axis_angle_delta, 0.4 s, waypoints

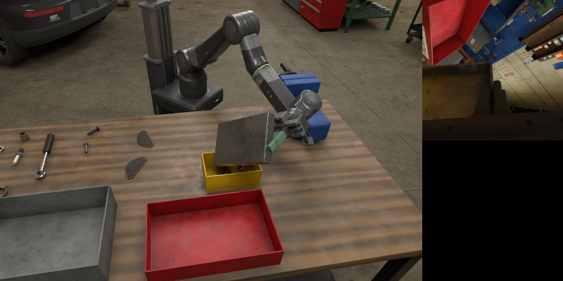R 700 -443 217, -3 -100 -8, 80 -7 59, 4. Camera 911 -994 738, -45 61 -66, 81 59 0

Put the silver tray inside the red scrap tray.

position: -1.6 -4.8 8.5; rotation: 0.50 -0.83 -0.23 20.0; gripper: 0.0
